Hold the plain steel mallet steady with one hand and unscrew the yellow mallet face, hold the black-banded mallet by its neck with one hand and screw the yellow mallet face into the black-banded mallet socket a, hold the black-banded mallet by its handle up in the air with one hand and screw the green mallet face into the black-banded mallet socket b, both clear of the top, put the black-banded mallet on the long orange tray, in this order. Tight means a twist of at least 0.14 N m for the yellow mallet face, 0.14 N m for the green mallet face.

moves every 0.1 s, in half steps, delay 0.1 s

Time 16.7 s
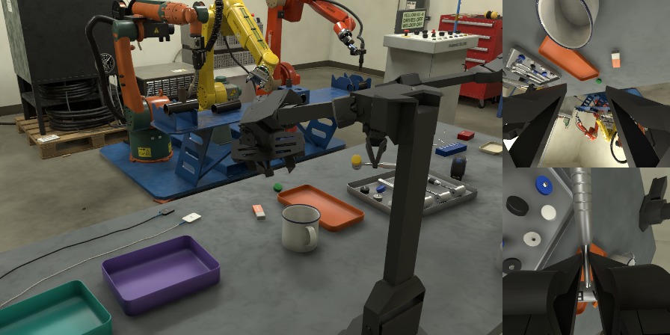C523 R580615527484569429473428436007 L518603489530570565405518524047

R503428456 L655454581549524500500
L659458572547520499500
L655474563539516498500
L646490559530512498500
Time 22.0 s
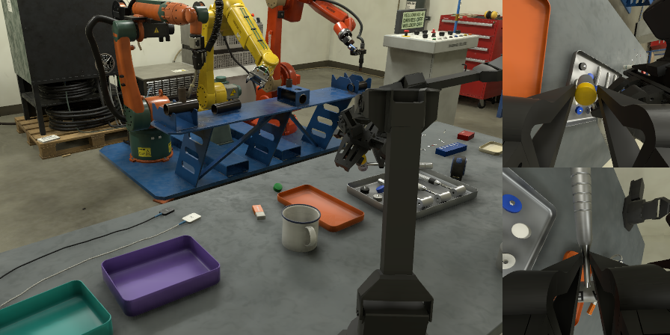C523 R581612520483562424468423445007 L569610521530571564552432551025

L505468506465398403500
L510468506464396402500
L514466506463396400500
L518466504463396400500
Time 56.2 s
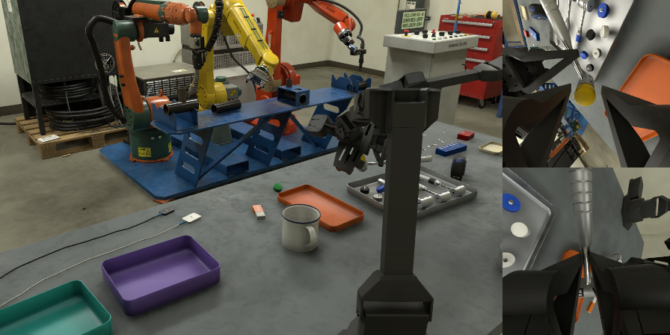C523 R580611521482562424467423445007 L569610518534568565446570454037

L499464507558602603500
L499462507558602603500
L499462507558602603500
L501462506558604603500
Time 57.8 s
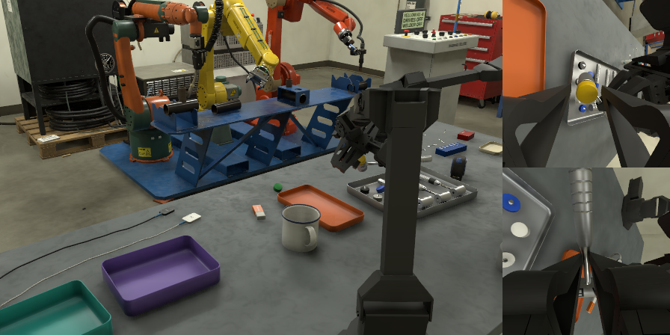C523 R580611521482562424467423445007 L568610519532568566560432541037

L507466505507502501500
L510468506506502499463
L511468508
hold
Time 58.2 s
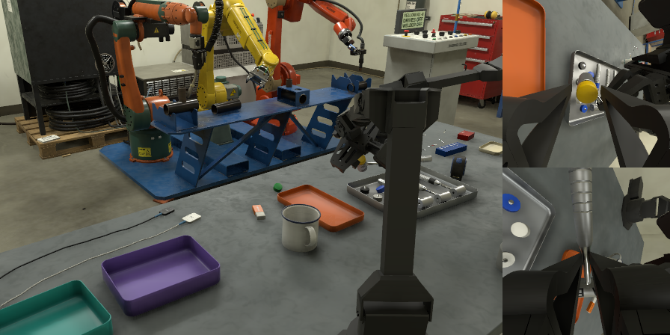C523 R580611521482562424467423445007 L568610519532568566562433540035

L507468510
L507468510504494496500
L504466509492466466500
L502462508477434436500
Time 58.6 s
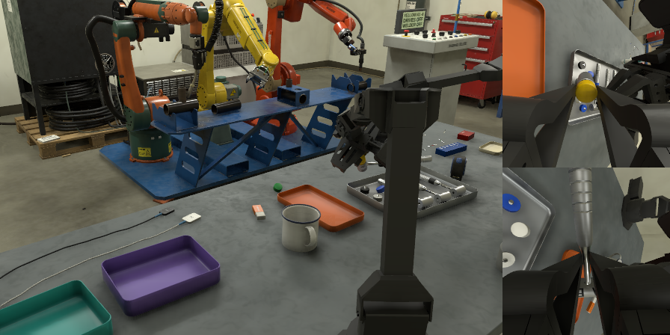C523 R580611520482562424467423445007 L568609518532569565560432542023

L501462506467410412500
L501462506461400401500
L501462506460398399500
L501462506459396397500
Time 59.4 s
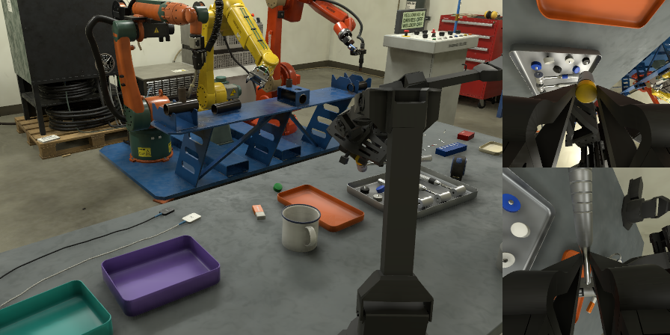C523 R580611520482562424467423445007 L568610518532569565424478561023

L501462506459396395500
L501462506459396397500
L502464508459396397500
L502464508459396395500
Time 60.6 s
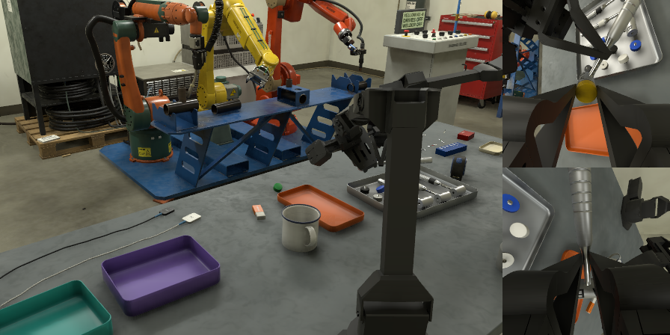C523 R580611520482562423467423446007 L568609518533568565543550425024

L503464505459394395500
L503464505459394397500
L503464505459396397500
L502464504462402403513
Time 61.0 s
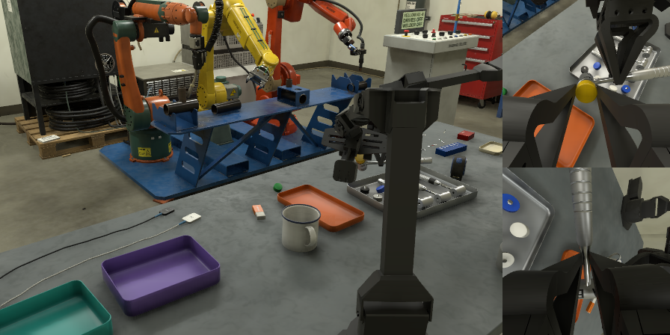C523 R580611520482562423467423446007 L568609519533568566590498457024

L504464503474430430500
L504464503489462461500
hold
L504464503510502502500
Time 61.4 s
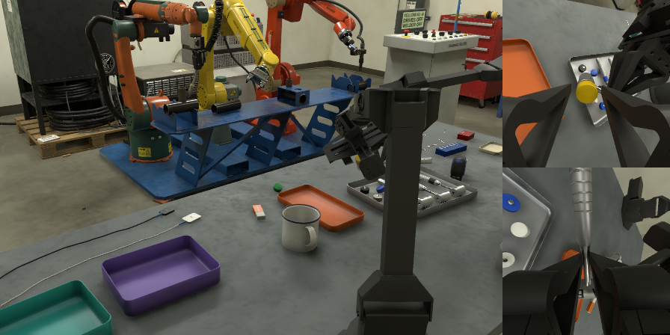C523 R580611520482562424467423445007 L568609519532568566588453505037

L504464503522532531500
L504464503540564565500
L504464503551590588500
L504464503557600599500
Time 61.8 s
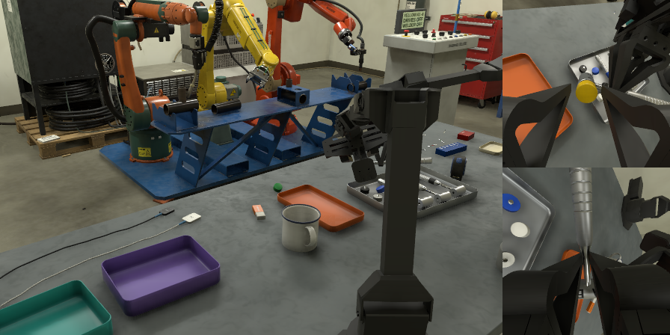C523 R580611520482562424467423445007 L568609519532568566594473481037

L504464503558602601500
L501466502558602601500
L501466502556602602500
L501466502556602602500
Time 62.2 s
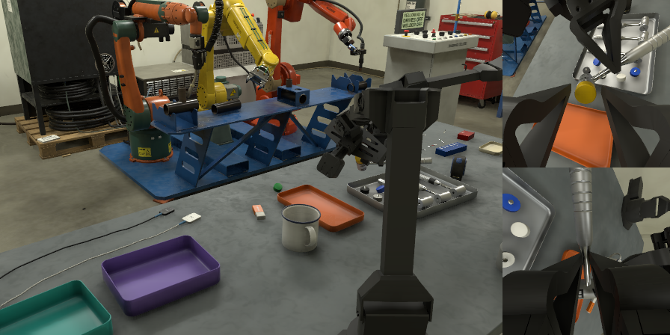C523 R580611520482562424467423445007 L568609519533568566563536431037

L501466502556602602500
L502464504558602601500
L500464504558604603500
L500464504558604603500
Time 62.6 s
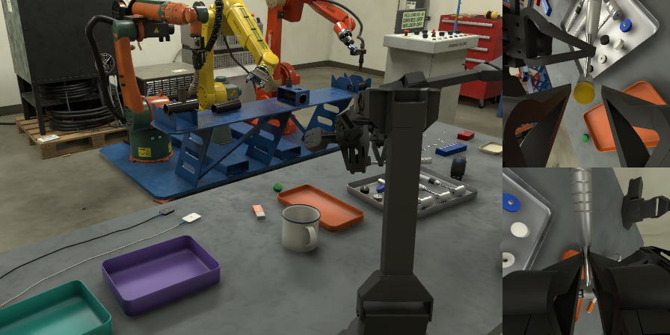C523 R580611520482562424467423445007 L568609518533568565486572432037

L500464504558604601500
L500464504558602601500
L499462507558602601500
L497462508558602603500
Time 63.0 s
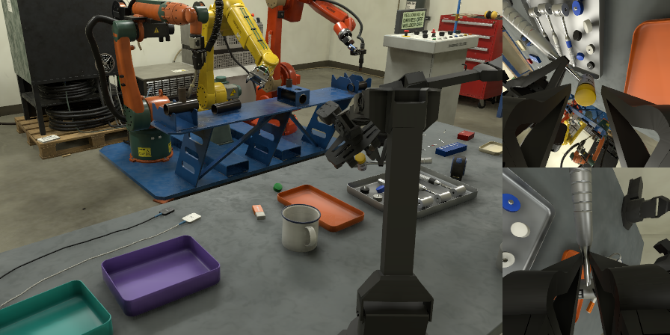C523 R580611520482562424467423445007 L568609518533569565418555483037

L499462507558602603500
L499462507558604603500
L502460508558604603500
L502460508558604603500
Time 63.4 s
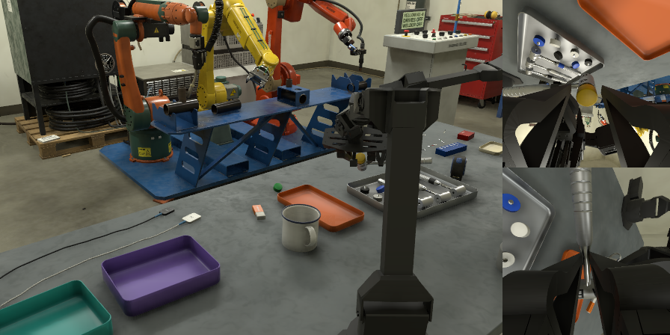C523 R580611520482562424467423445007 L568610518532569564412498547037

L502460508560604602500
L503460510560604602500
L503460510559602600500
L504462507558602601500
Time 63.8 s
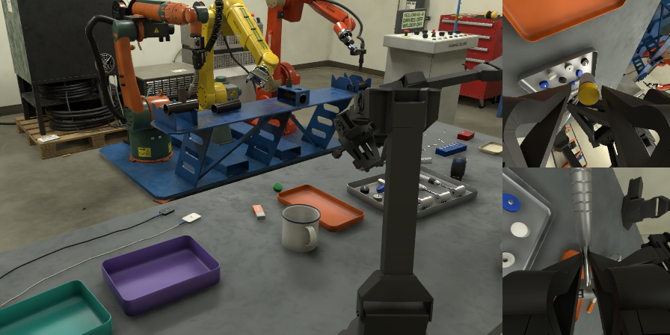C523 R580611520482562424467423445007 L568609518532569565471442576037

L503462505558602601500
L504464504556598597500
L504464504543570568500
L504464504527538536500
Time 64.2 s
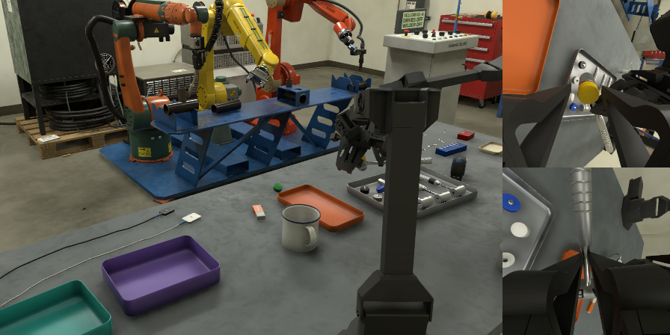C523 R580611520482562424467423445007 L568609519532569566550429550037

hold
hold
L507468505
L512468505507502501463
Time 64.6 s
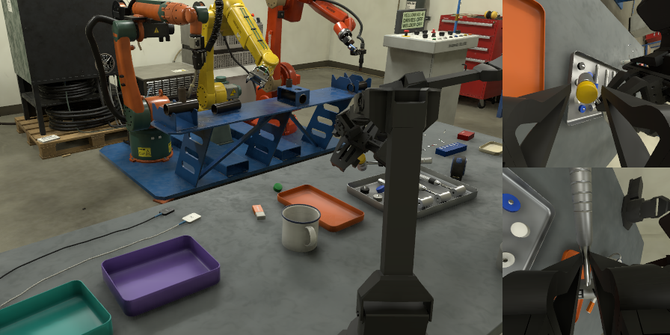C523 R580611520482562424467423445007 L568609519532568566561432541037

hold
hold
L508468507
L508466507504494494500
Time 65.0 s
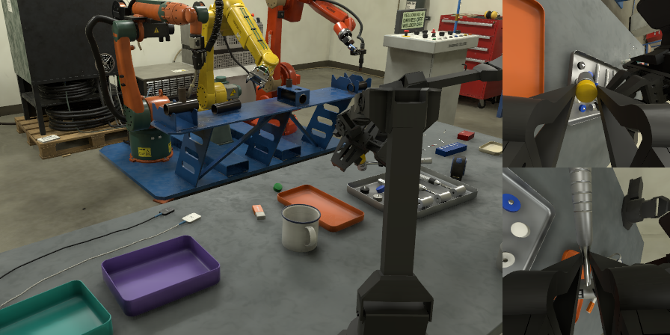C523 R580611520482562424467423445007 L568609519532568566562432540024

L505464506492466466500
L504462504477434436500
L504460504467410412500
L504460504462402403500
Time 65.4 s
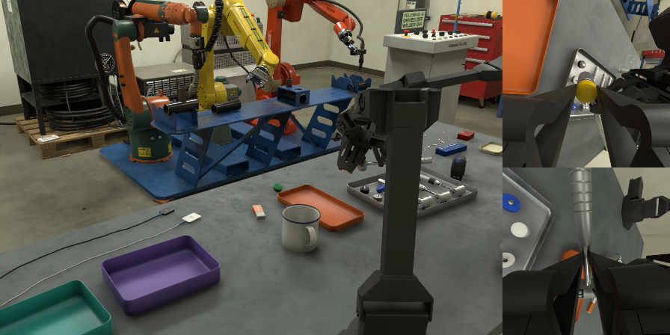C523 R580611520482562424467423445007 L568609519532569565534427560023

L504460504460400399500
L503460505460398399500
L503460505459398397500
L503460505459398397500
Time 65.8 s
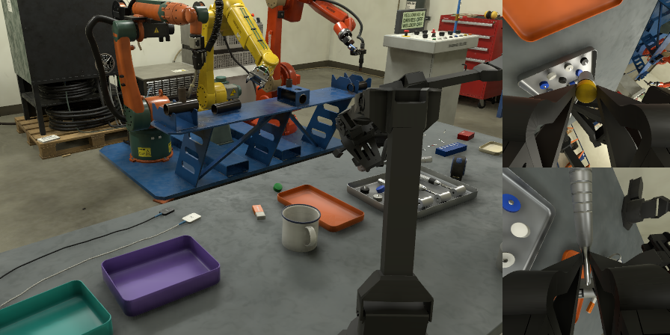C523 R580611520482562424467423445007 L568609518532569565454451574023

L503460505459398397500
L503460505459398397500
L503460505459396397500
L504460507459396397500
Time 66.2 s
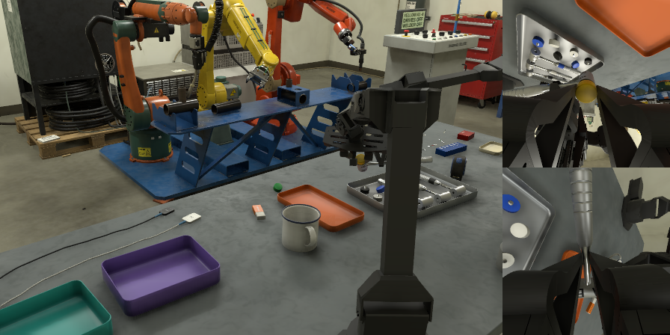C523 R581611520482562424468423445007 L568609518532569565407511535023

L504460507459396397500
L504458507459398397500
L504458507459398397500
L504458507459398397500
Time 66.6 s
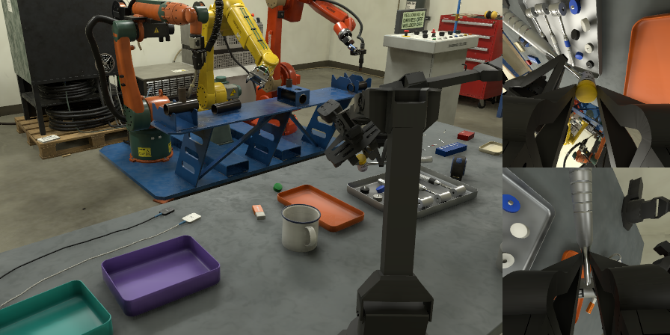C523 R581611520482562424468423445007 L568609518532569565428563469023

L504458509459398397500
L504458509461398396500
L504458509461396396500
L504458509461396396500
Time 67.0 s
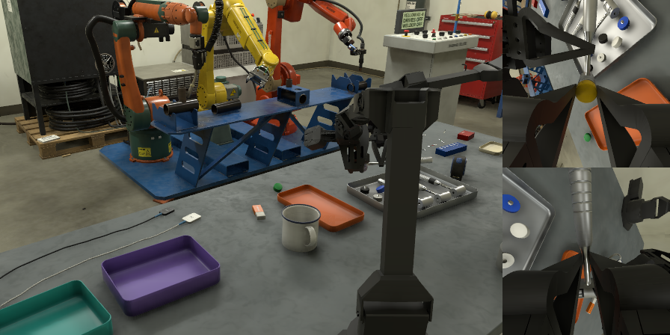C523 R581611520482562424468423445007 L568609518533569564492570429023

L505460506459396397500
L505460506459396397500
L504462504459396397500
L504462504459398397500
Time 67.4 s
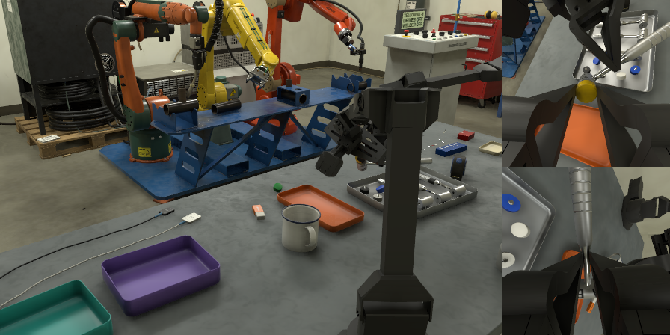C523 R580611520482562424467423445007 L568609519533568565576522439023

L504462504460398399500
L504462504463402404500
L504462504477430431500
L504462503490462462500
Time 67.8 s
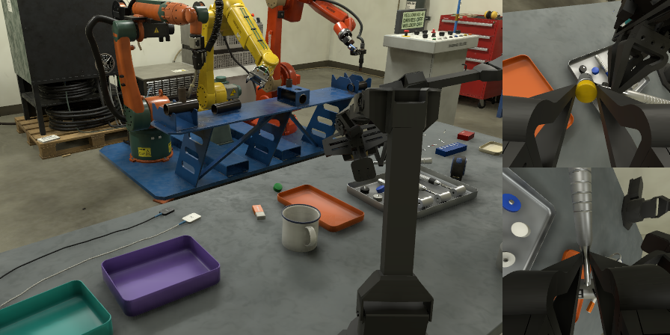C523 R580611521482562424467423445007 L568609519532568566592462494023

L504462503
hold
hold
L501458497
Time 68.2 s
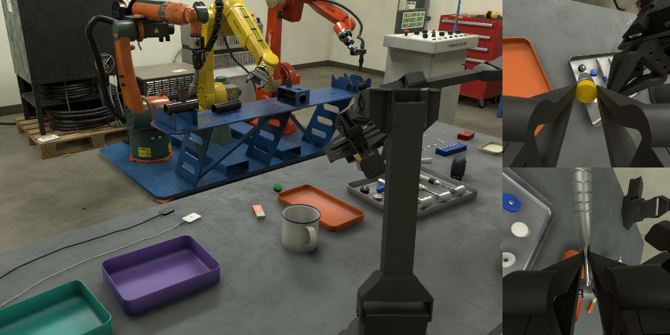C523 R580611521482562424467423445007 L568609519532568566588453506023

L496452493
L495450489
L495452489
L494458492
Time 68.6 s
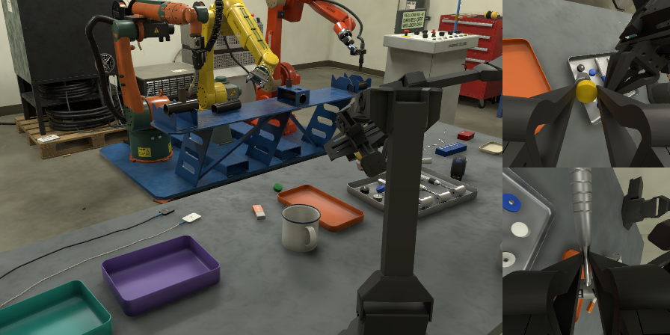C523 R580611521482562424467423445007 L568607518533568566588453505023

hold
hold
hold
L492460493
R496466496 L488450486
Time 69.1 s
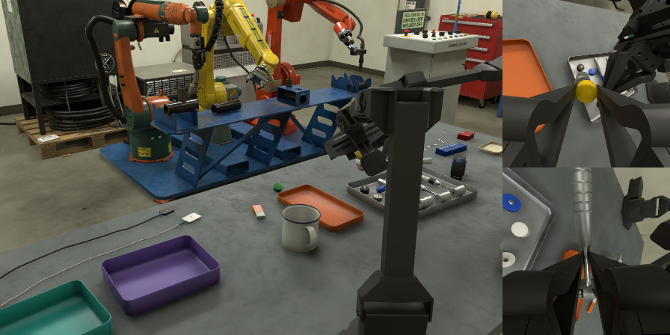C523 R580611521482562424467423445007 L568606517533568566588453505023

R494470501501500511500 L487438473507502501500
R490476512504500512500 L489430465507508505500
R488486533513496516500 L504426464505520515500
R486498561522494521500 L520428465505536527500
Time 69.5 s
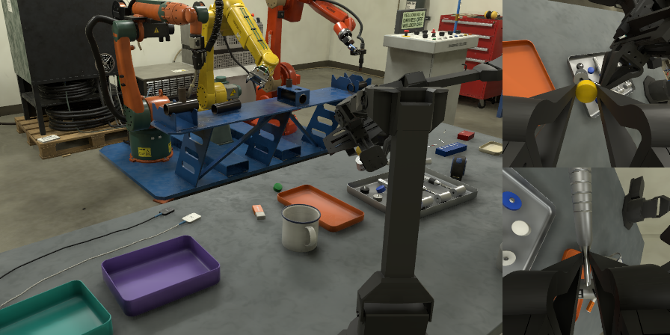C523 R580611521481563424468423444007 L567601513534568565589454503023

R486512601536490527500 L539442471499552538500
R488524636545488531500 L554452475497566547500
R490530657554486531500 L557460476493572553500
R494530666556484528500 L550470475489574555500
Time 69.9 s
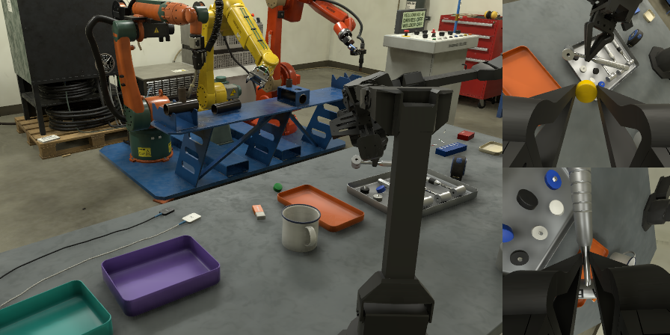C523 R580617535479574436481433428007 L572597508535578552594472479023

R500528668557480525500 L536466473487572558500
R504524668557476520500 L521460471486568561500
R508518671558474518500 L511452468483566564500
R512512671556474514500 L503444465482562567500
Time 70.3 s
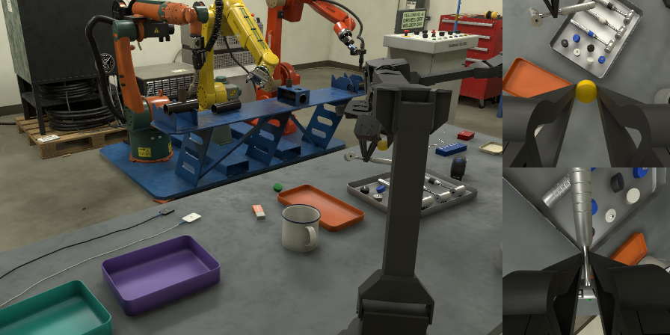C523 R581626560478588458498457410007 L577595503524592531583497444023

R516512665555476511500 L493430459479558569500
R519522649548478507500 L486420455479552569500
R517534619538482505500 L484412454477544565500
R514544585530486505500 L483412457479536560500
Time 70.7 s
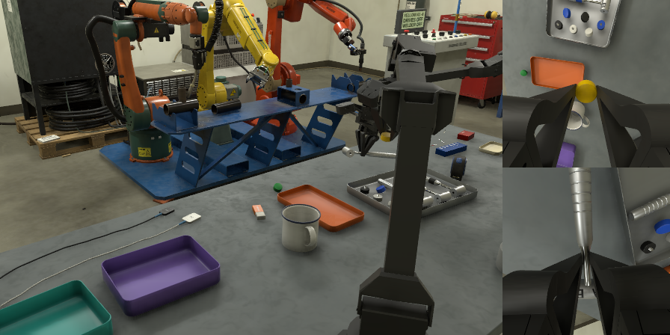C523 R585632584480596481512483402007 L576587496496599514558514420023

R506550548 L485424465483524547500
R499546521 L488438472489516532500
R495538507503498505500 L492456484496508518500
R493528504
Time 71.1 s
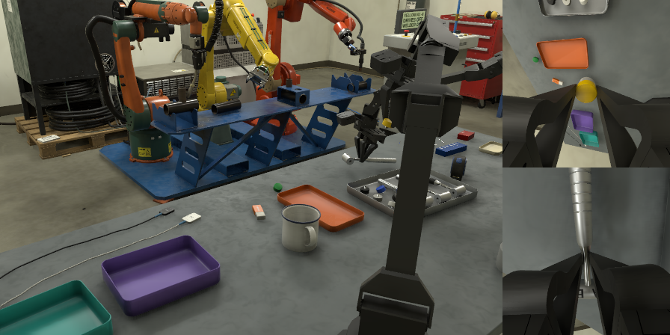C523 R587642592480597489516492402007 L574578491473596505542517411023

R490516503
R491508504
hold
hold
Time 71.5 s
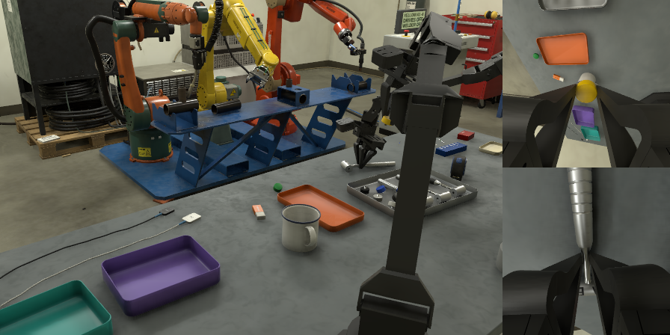C523 R586646592480597488517492402007 L573577490470595504541516410023

R497498504
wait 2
R502496499
R506494495
hold
R508492494500500500511
R504488496
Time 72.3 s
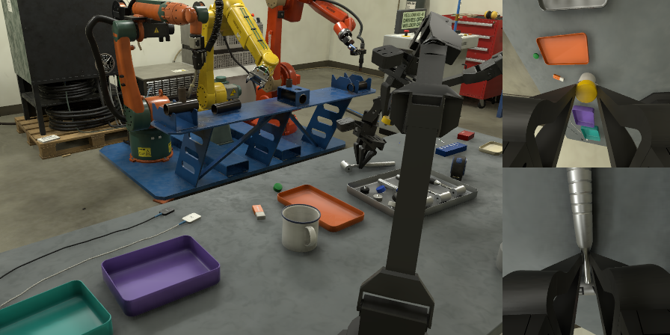C523 R586646592478597489516493402007 L573577490470595504541517410023

R501478497501498502500
R498464505503500505500
R500448504503500505528
R508428498504494504500
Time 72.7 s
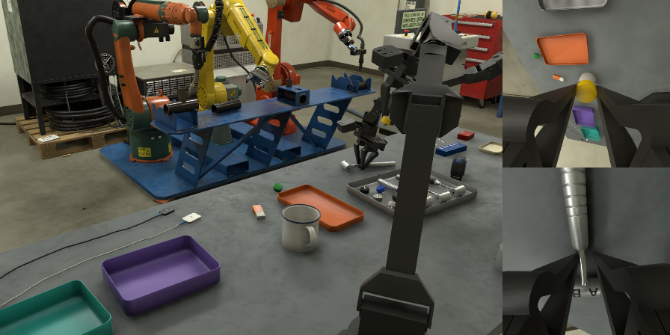C523 R587646591479597488517492402018 L573577490470595504541517410023

R516410487506484504500
R529402468509462504500
R542408445513440504500
R556422420519416506500
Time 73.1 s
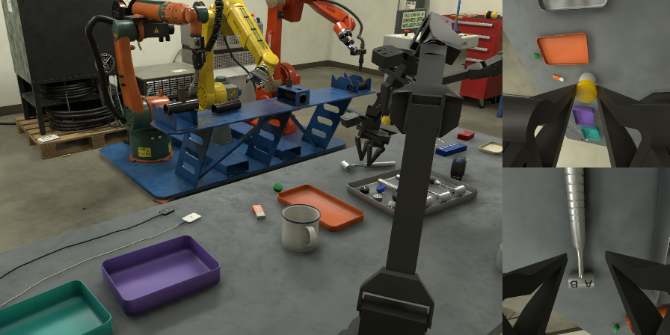C523 R590640590482598488524493403046 L573577490470595504541517410023

R568438403521398507500
R581452399523386506500
R592460402522382504500
R602468409520382504500
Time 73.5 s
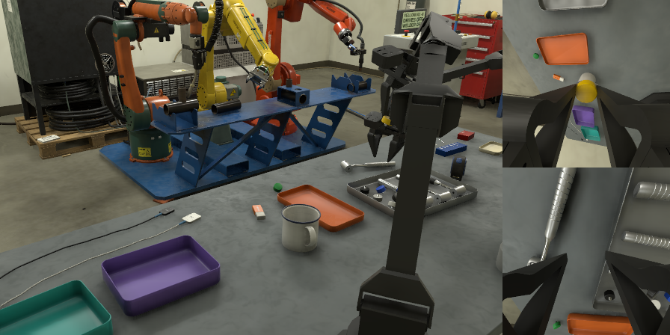C523 R601633577488599489569501428046 L573577490470595504541517410023

R609474414517382503500
R615480422517382503500
R618484427514382502500
R616488437512388501500
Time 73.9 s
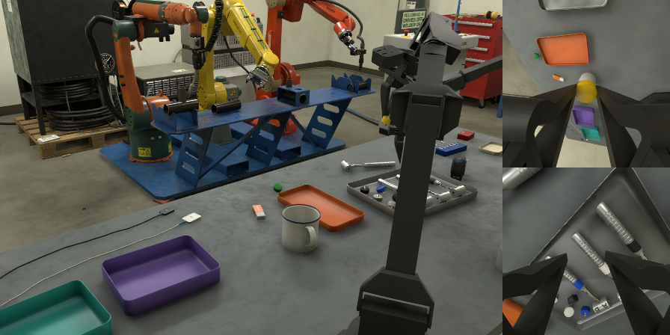C523 R618632563495600493599504487046 L573577490470595504541517410023

R608494448509398500500
R587496463507420501500
R562494476505442502500
R536492486504466503500
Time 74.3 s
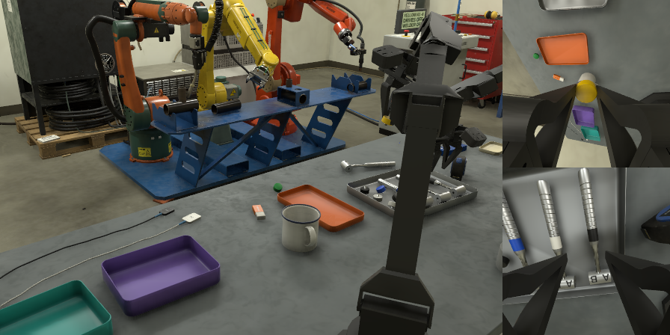C523 R636633554501600496590501544046 L573577490470595504541517410023

hold
hold
hold
hold
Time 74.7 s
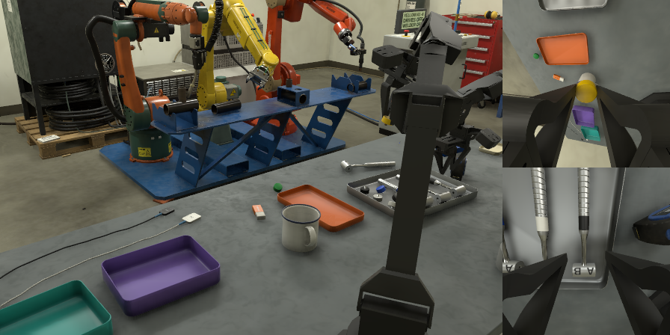C523 R641633553502600498583499555046 L574577490470595504541517410023

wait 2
R499502494503500505500
R500518491504502507500
R497534490506506508500
R496544493507510510500
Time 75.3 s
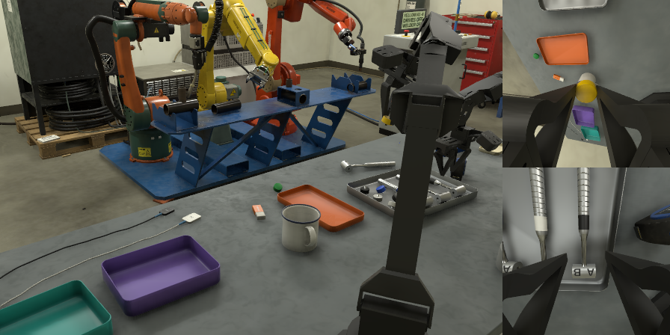C523 R641635553500600499584500555046 L574577490470595504541517410023

R497546495506508508500
R498540496504506507500
R498528496
R496518497
